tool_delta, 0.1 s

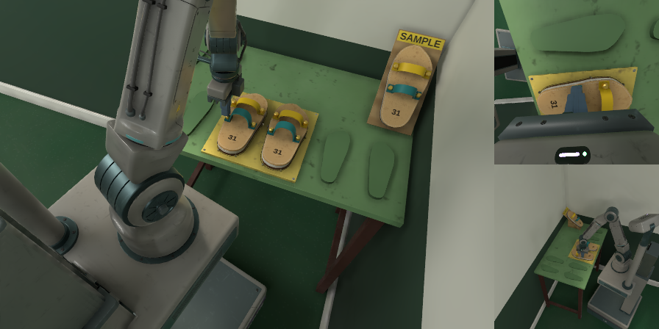R -36 639 627, 0 100 0, 35 0 94, 0. Base. Camera 700, 3 82 58, 100 -3 0

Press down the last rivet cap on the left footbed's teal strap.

R500500509500500500500 B500500500
